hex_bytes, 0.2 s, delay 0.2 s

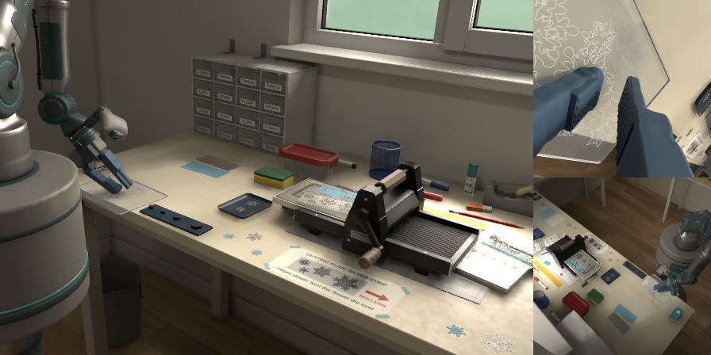R -343 531 1234, 63 77 -6, 77 -64 -8, 19. Base. Camera 558, 1 38 93, 100 -4 0

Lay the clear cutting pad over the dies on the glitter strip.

7D880A796800800800C35800800800
